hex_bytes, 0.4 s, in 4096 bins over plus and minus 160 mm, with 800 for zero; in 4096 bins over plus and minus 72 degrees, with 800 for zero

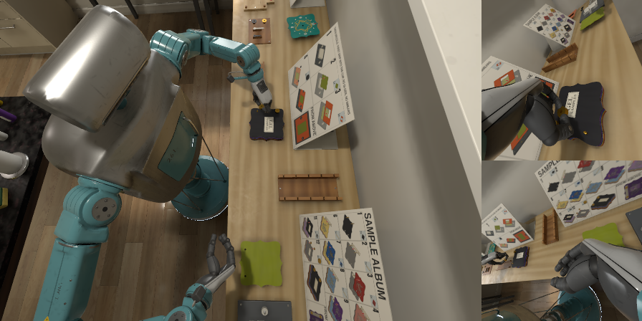R -106 656 -19, -19 33 93, 76 64 -7, 13, tips 15 33 125, 21 61 126, 4 61 126. L 39 807 505, 0 100 -1, -63 0 77, 7, tips 18 -31 106, 18 -61 108, 6 -45 63. Base. Camera 1718, -6 95 32, 100 6 0

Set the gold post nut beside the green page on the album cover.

800800800800800800DD4800800800800800800800800800802805803800800800FFF8008008008008008008008008007ED817890
